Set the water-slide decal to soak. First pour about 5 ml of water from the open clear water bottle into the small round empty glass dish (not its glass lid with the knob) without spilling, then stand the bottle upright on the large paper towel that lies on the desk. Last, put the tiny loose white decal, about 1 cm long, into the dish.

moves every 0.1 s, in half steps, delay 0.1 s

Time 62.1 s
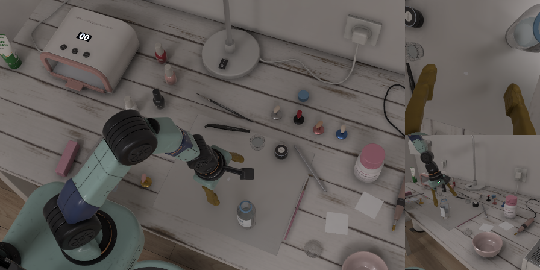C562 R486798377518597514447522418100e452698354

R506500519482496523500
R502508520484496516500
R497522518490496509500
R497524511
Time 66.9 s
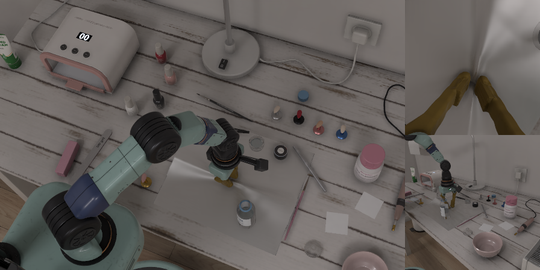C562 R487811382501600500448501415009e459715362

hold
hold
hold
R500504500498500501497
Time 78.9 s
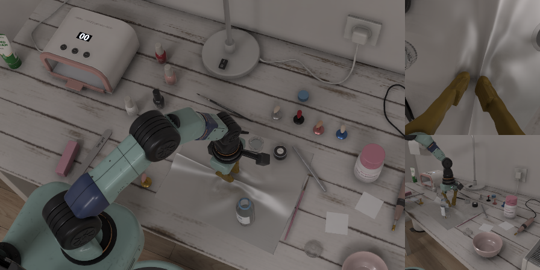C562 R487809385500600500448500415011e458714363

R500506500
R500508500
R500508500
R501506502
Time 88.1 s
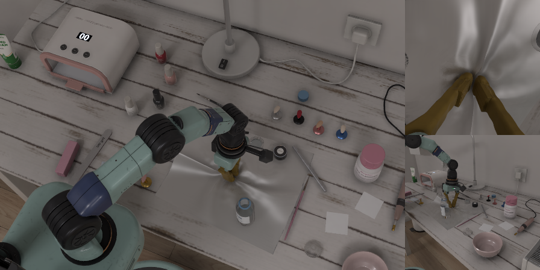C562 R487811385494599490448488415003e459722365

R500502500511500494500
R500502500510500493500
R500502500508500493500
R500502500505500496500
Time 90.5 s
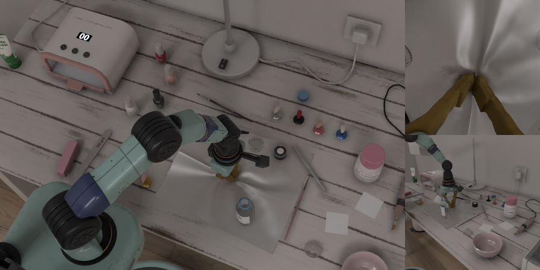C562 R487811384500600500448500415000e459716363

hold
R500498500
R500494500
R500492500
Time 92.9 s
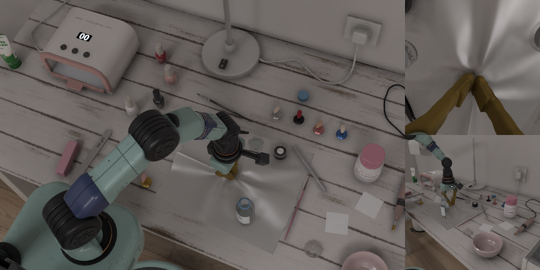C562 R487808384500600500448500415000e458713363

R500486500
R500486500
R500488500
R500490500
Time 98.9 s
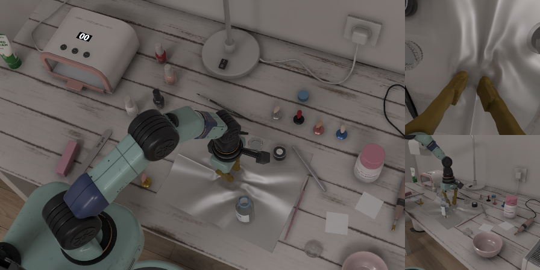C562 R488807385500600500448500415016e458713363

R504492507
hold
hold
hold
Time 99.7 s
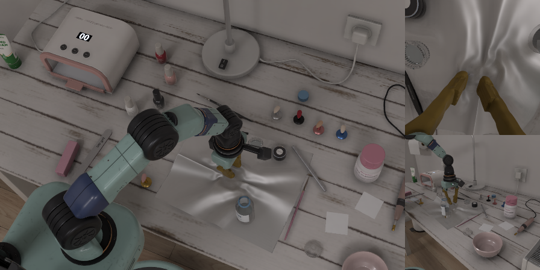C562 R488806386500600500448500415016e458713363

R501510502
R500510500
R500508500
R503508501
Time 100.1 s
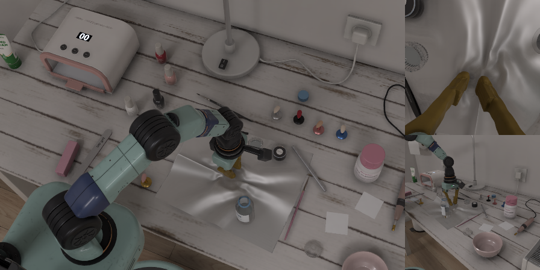C562 R489808387500600500448500415012e458715363

R503510501
R500510500
R500510500
R500510500
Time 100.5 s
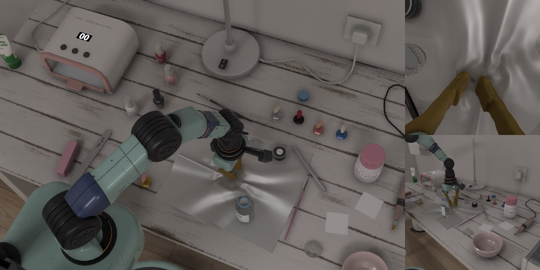C562 R489810387500600500448500415012e459717364

R500508500
R500508500
R500506500
hold
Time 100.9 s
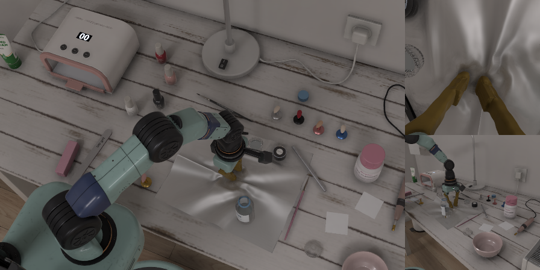C562 R489811387500600500448500415012e459718364

R500508500
hold
hold
R500506500499500503497
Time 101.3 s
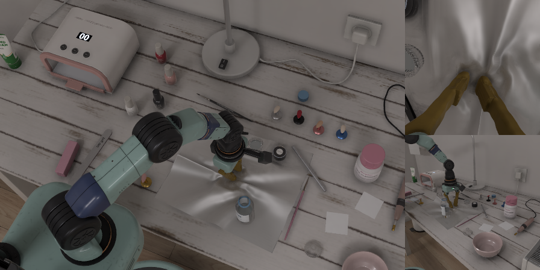C562 R489811387501600500448501415012e459718364

hold
R500506500500500500500
hold
hold
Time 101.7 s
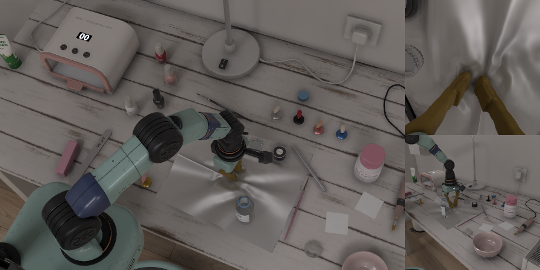C562 R489811387500600500448500415008e459718364

hold
hold
hold
hold
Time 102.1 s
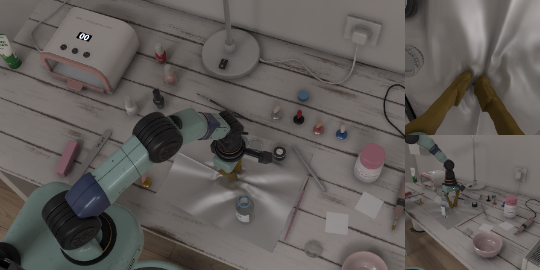C562 R489811387500600500448500415008e459718364

hold
hold
hold
hold
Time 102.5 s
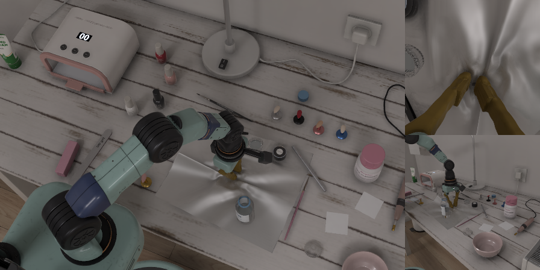C562 R489811387500600500448500415008e459718364

hold
hold
hold
hold
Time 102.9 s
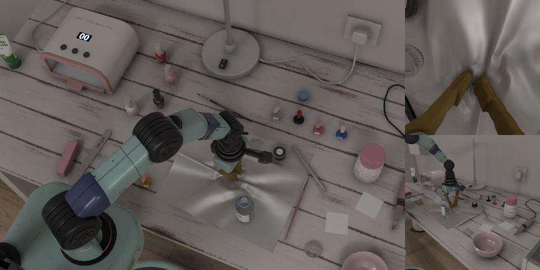C562 R489811387500600500448500415008e459718364

hold
hold
hold
hold
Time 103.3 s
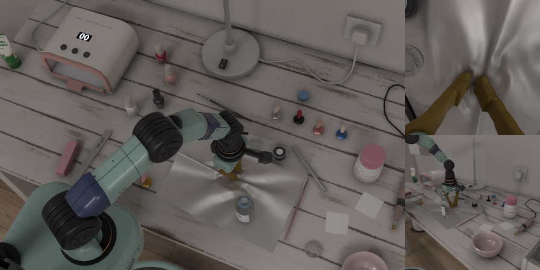C562 R489811387500600500448500415008e459718364

hold
hold
hold
hold
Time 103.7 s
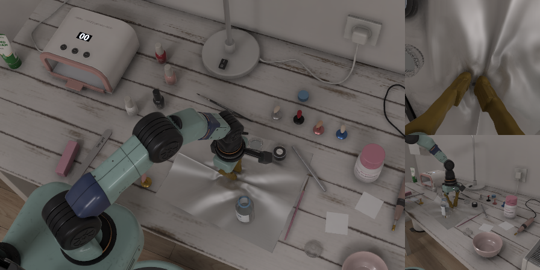C562 R489811387500600500448500415008e459718364

hold
hold
hold
hold
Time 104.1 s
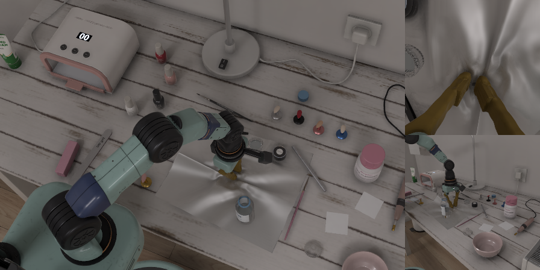C562 R489811387500600500448500415008e459718364

hold
hold
hold
hold
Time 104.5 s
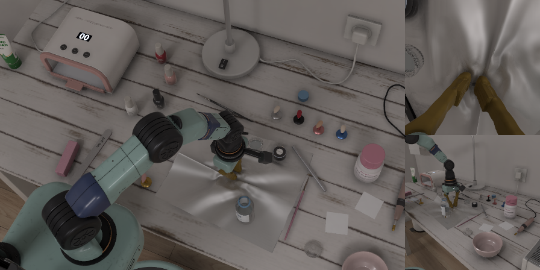C562 R489811387500600500448500415008e459718364

hold
hold
hold
hold
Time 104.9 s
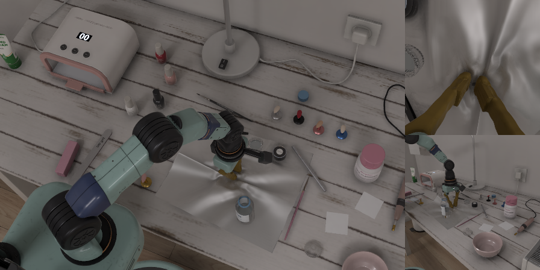C562 R489811387500600500448500415008e459718364

hold
hold
hold
hold
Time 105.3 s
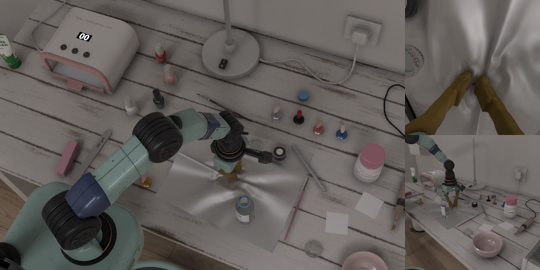C562 R489811387500600500448500415008e459718364

hold
hold
hold
hold
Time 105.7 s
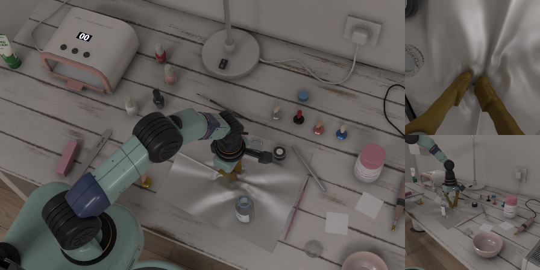C562 R489811387500600500448500415008e459718364

hold
hold
hold
hold
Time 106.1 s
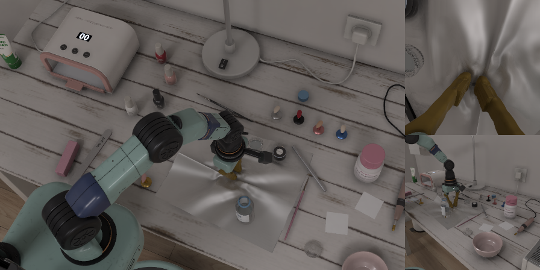C562 R489811387500600500448500415008e459718364

hold
hold
hold
hold
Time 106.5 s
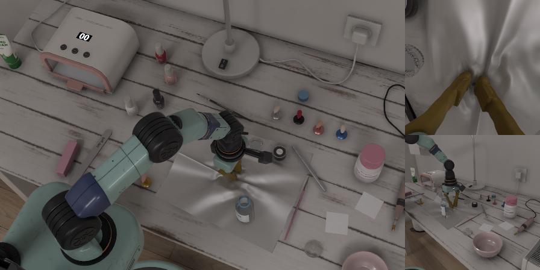C562 R489811387500600500448500415008e459718364

hold
hold
hold
hold
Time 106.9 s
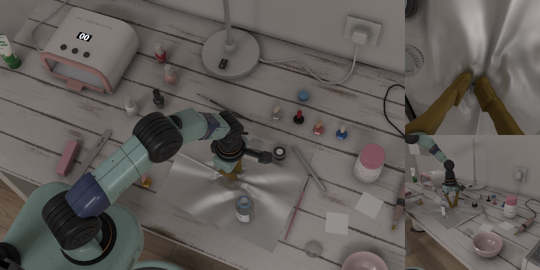C562 R489811387500600500448500415008e459718364

hold
R500504500
R500502500
R500500500
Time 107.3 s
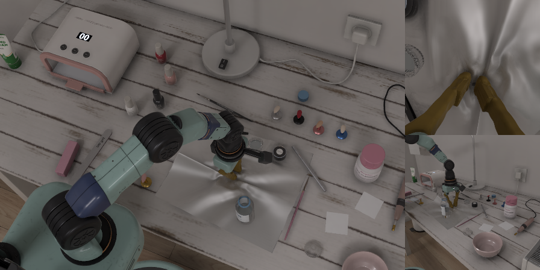C562 R489811387500600500448500415008e459718364

hold
hold
R499500498500500500495
hold
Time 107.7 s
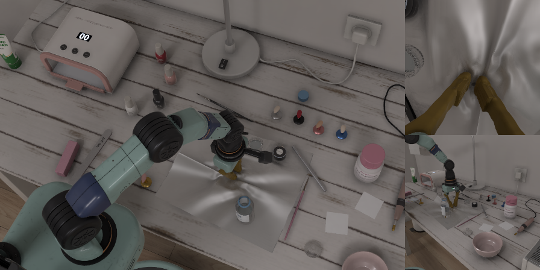C562 R489811387500600500448500415008e459718364

R500500500
hold
hold
hold
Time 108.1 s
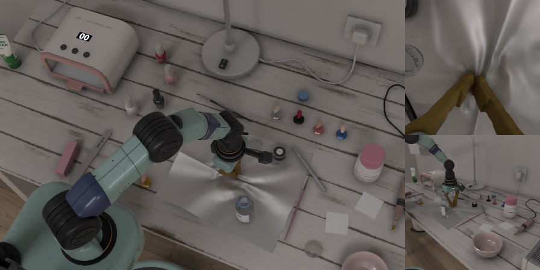C562 R489811387500600500448500415000e459718364

hold
hold
hold
hold
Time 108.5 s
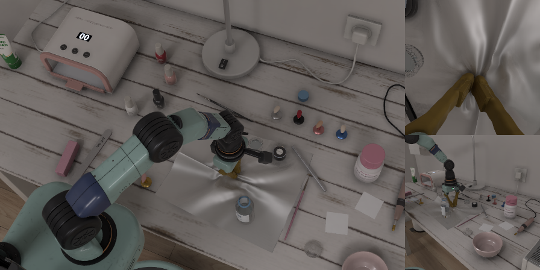C562 R489811387500600500448500415000e459718364

hold
hold
hold
hold
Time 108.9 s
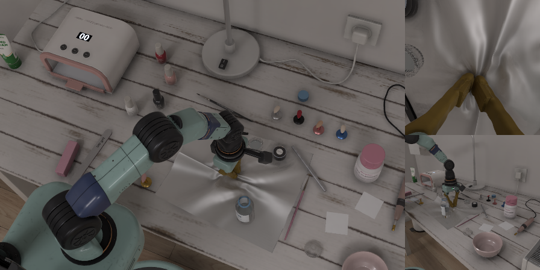C562 R489811387500600500448500415000e459718364

hold
hold
hold
hold
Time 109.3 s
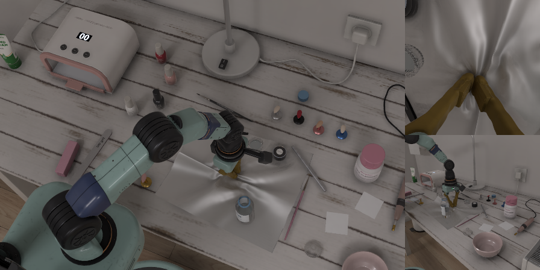C562 R489811387500600500448500415000e459718364

hold
hold
hold
hold
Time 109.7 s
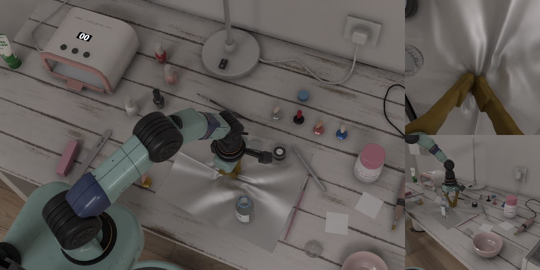C562 R489811387500600500448500415000e459718364

hold
hold
hold
hold
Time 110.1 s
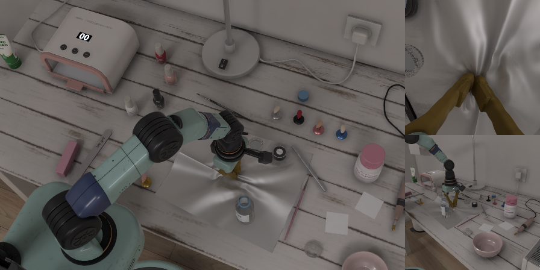C562 R489811387500600500448500415000e459718364

hold
hold
hold
hold
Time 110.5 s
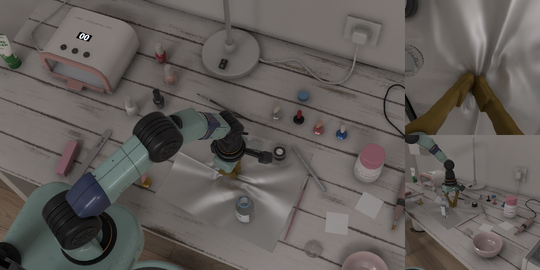C562 R489811387500600500448500415000e459718364

hold
hold
hold
hold
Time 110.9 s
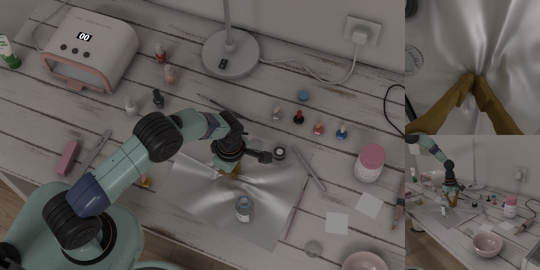C562 R489811387500600500448500415000e459718364

hold
hold
hold
hold
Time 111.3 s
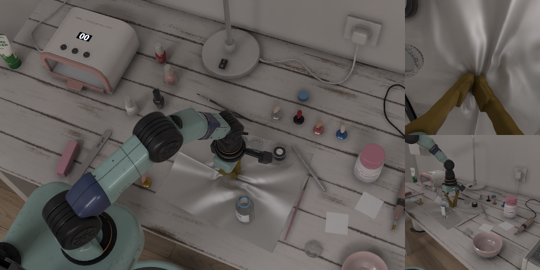C562 R489811387500600500448500415000e459718364

hold
hold
hold
hold
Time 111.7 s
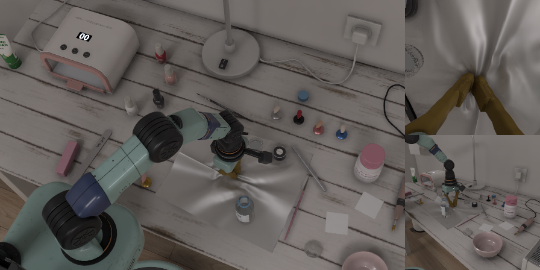C562 R489811387500600500448500415000e459718364

hold
hold
hold
hold
